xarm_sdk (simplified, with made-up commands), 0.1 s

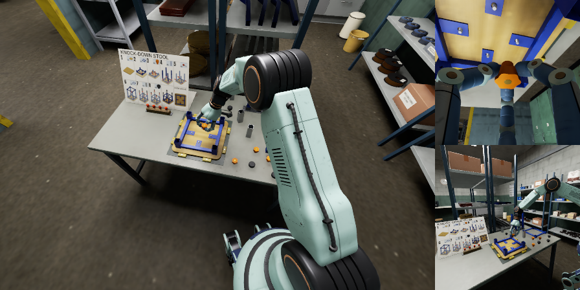R 582 146 140, 5 37 -93, -77 61 20, 21, tips 0 -18 145, 17 9 145, -16 9 145. Base. Camera 42 195 783, 54 -12 -84, -21 -98 0
arm.set_servo_cartesian([582.1, 146.1, 140.4, 167.8, 18.5, -132.3])
arm.set_gripper_position(126)
arm.move_thumb(0.0, -18.5, 144.9)
arm.move_index(16.6, 9.0, 144.8)
arm.move_middle(-16.0, 8.8, 144.8)
base.move(0.0, 0.0, 0.0)

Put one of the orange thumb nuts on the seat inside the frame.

arm.set_servo_cartesian([588.6, 152.8, 133.4, 167.8, 18.5, -132.3])
arm.set_gripper_position(125)
arm.move_thumb(1.0, 12.5, 124.8)
arm.move_index(-20.2, -12.1, 111.0)
arm.move_middle(15.7, -12.1, 120.2)
base.move(-0.1, -0.1, 0.0)
